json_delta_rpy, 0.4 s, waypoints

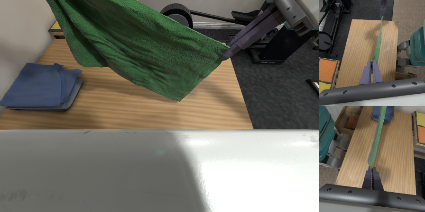R 426 -195 1091, 6 47 -88, 100 2 7, 4. L 449 199 1281, 14 -36 -92, -97 -24 -5, 7. Base. Head 0 63. Camera 133 0 1324, 45 0 -89, 0 -100 0

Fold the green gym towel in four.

{"right": {"position": {"x": -3.8, "y": -9.2, "z": 8.0}, "rotation": {"roll": -2.8, "pitch": -0.3, "yaw": -0.9}}, "left": {"position": {"x": -3.4, "y": -1.9, "z": -11.5}, "rotation": {"roll": 12.0, "pitch": 2.1, "yaw": -0.4}}, "head": {"pan": 0.0, "tilt": -0.1}}
